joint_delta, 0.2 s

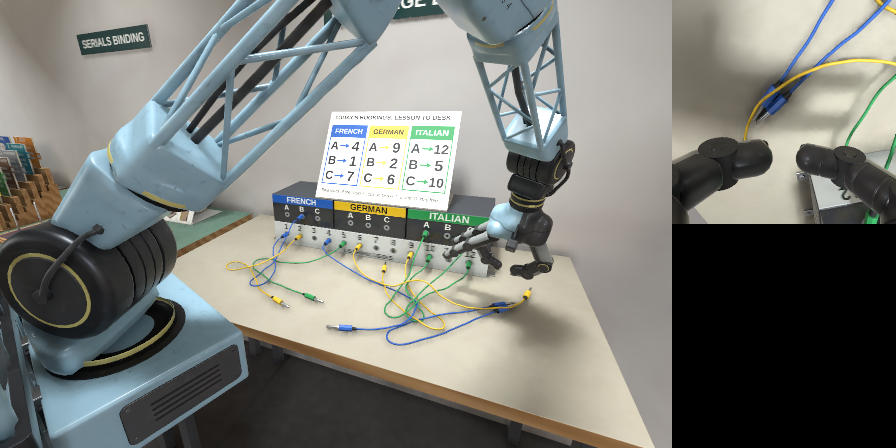R joints 52 44 38 96 -21 39 -107, 750 -270 121, 22 14 -97, -14 98 11, 16, tips 0 -21 158, 30 124 157, 0 19 160, -30 125 157. Torso joints 477. Base. Camera 6 -466 501, 66 66 -36, 70 -72 -2

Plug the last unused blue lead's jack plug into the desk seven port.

R492509491499492486505501t500500500i500500500m500500500r500500500
